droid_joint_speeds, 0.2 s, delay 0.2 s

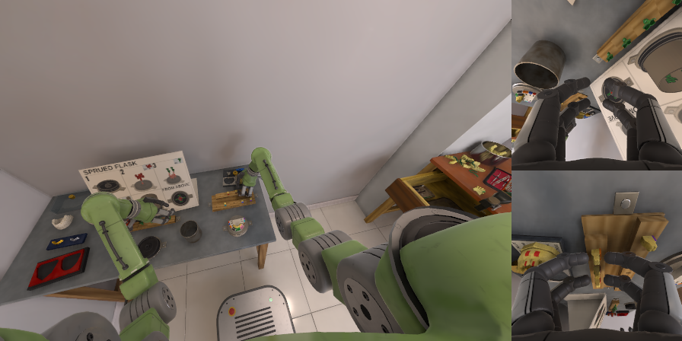R joints -4 27 15 53 61 -111 -138, 603 -54 28, 1 42 -91, -100 2 0, 19, tips 19 -18 130, 18 18 131, -18 17 131, -18 -18 131. L joints 24 -8 40 86 76 -134 -105, 511 274 121, 32 -32 -89, 76 65 4, 19, tips 18 18 146, 18 -17 146, -18 -18 146, -18 18 146. Torso joints 801. Base. Camera 109 -17 783, 62 -15 -77, -23 -97 0

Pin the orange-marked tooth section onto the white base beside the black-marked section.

[0.00, 0.00, 0.00, 0.00, 0.00, 0.00, 0.00, 0.93, 0.000, 0.017, 0.000, 0.000, -0.019, 0.000, 0.000, -0.019, 0.000, 0.000, 0.023, 0.000, 0.00, 0.00, 0.00, 0.00, 0.00, 0.00, 0.00, 0.85, 0.000, 0.000, 0.000, 0.000, 0.000, 0.000, 0.000, 0.000, 0.000, 0.000, 0.000, 0.000, 0.000, 0.000, 0.000, 0.00]
